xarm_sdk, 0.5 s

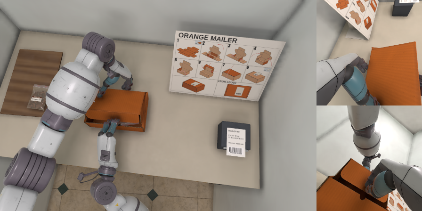R 722 20 1006, 86 -4 -51, 51 -2 86, 0, tips 21 52 152, 30 64 153, 6 62 154. L 867 47 987, -46 33 -82, -50 66 55, 109, tips 22 8 152, 28 -123 153, 6 -119 154. Base. Camera 533 -183 1895, 31 4 -95, 12 -99 0
right.set_servo_cartesian([721.6, 20.0, 1005.7, 120.7, 0.4, 87.6])
right.set_gripper_position(0)
right.move_thumb(21.1, 51.5, 152.5)
right.move_index(30.2, 64.4, 153.3)
right.move_middle(6.0, 61.9, 153.5)
left.set_servo_cartesian([867.3, 47.1, 986.7, 146.1, -8.0, -137.5])
left.set_gripper_position(778)
left.move_thumb(21.7, 8.4, 152.3)
left.move_index(27.8, -122.7, 153.3)
left.move_middle(6.1, -119.0, 154.3)
base.move(0.0, 0.0, 0.0)

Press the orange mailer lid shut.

right.set_servo_cartesian([714.9, 20.7, 1000.1, 120.6, 0.3, 87.6])
right.set_gripper_position(2)
right.move_thumb(21.2, 50.6, 152.4)
right.move_index(30.3, 66.4, 154.3)
right.move_middle(6.0, 62.9, 153.5)
left.set_servo_cartesian([866.6, 48.1, 964.7, 146.4, -8.4, -137.6])
left.set_gripper_position(596)
left.move_thumb(21.4, -16.3, 155.7)
left.move_index(34.0, -110.6, 157.2)
left.move_middle(6.2, -119.1, 154.3)
base.move(0.0, 0.1, 0.0)
